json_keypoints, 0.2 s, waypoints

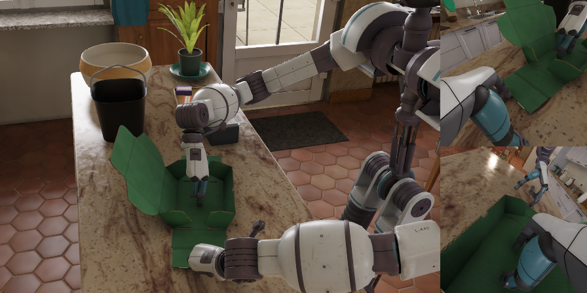R 648 -40 23, 0 0 -100, 24 97 0, 35, tips 24 18 153, 22 93 154, 9 54 93. L 688 279 27, -32 -28 -90, -77 64 7, 65, tips 21 1 153, 19 -115 154, 9 -54 93. Base. Camera 948 1041 938, -27 -79 -55, -95 30 3
{"right": {"points": [648.2, -40.0, 142.9, 641.7, -66.8, 22.8, 655.2, -13.0, 22.9], "thumb": [24.3, 18.0, 153.4], "index": [22.2, 93.0, 154.1], "middle": [8.7, 54.5, 92.6]}, "left": {"points": [725.9, 313.4, 135.7, 655.1, 306.7, 30.1, 720.4, 252.2, 24.1], "thumb": [21.2, 1.3, 152.9], "index": [18.8, -114.5, 154.2], "middle": [8.7, -54.2, 93.1]}, "base": [0.0, 0.0, 0.000]}

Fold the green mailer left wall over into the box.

{"right": {"points": [647.8, -43.5, 121.0, 641.5, -66.1, 1.0, 652.9, -21.2, 0.9], "thumb": [26.4, 27.0, 153.0], "index": [21.4, 93.0, 155.2], "middle": [8.7, 54.5, 92.7]}, "left": {"points": [718.4, 271.3, 129.2, 658.7, 266.0, 18.8, 707.6, 210.1, 20.0], "thumb": [21.2, -5.1, 153.4], "index": [21.1, -109.4, 154.7], "middle": [8.7, -54.2, 92.6]}, "base": [-0.1, -0.1, -0.001]}
